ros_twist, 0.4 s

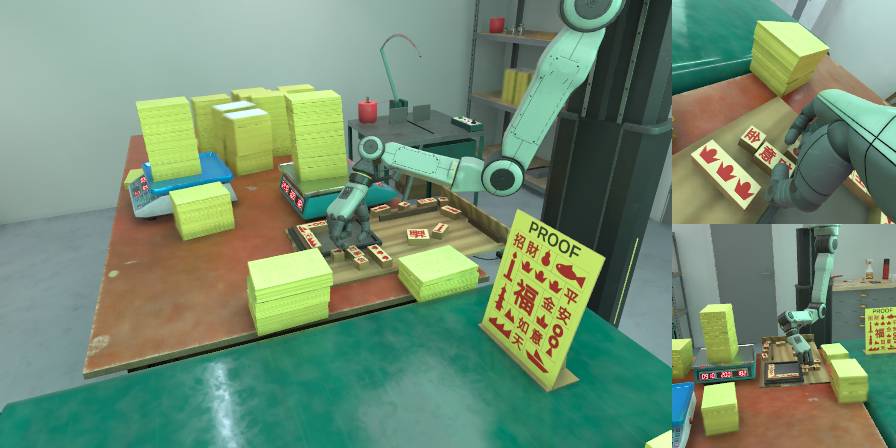R 484 -301 828, -2 16 -99, 99 10 0, 18, tips 22 30 129, 23 82 131, 8 52 89, -13 48 79. Base. Camera 1111 614 1439, -48 -76 -44, -83 55 -4

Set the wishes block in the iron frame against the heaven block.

twist: {linear: {x: -0.002, y: 0.005, z: -0.050}, angular: {x: 0.00, y: 0.00, z: 0.00}}
gripper: {position: 0.018}
thumb: {thumb_x: 0.000, thumb_y: 0.000, thumb_z: 0.000}
index: {index_x: 0.000, index_y: 0.000, index_z: 0.000}
middle: {middle_x: 0.000, middle_y: 0.000, middle_z: 0.000}
ring: {ring_x: 0.000, ring_y: 0.000, ring_z: 0.000}
cmd_vel: {linear: {x: 0.000, y: 0.000}, angular: {z: 0.000}}
